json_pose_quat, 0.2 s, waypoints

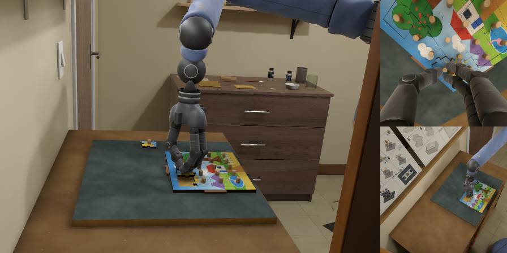R 685 -65 63, 2 7 -100, -74 67 3, 3, tips 0 -13 177, 15 14 178, -15 10 178. Base. Camera 784 990 510, -10 -95 -30, -99 8 7
{"arm": {"position": [0.685, -0.065, 0.063], "rotation": [0.026, -0.403, 0.914, 0.029], "gripper": 0.003, "thumb": [0.000, -0.013, 0.177], "index": [0.015, 0.014, 0.178], "middle": [-0.015, 0.010, 0.178]}, "base": [0.000, 0.000, 0.000]}

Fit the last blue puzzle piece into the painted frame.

{"arm": {"position": [0.685, -0.066, 0.059], "gripper": 0.002, "thumb": [0.000, -0.012, 0.176], "index": [0.015, 0.013, 0.178], "middle": [-0.015, 0.011, 0.178]}, "base": [0.000, 0.001, 0.000]}
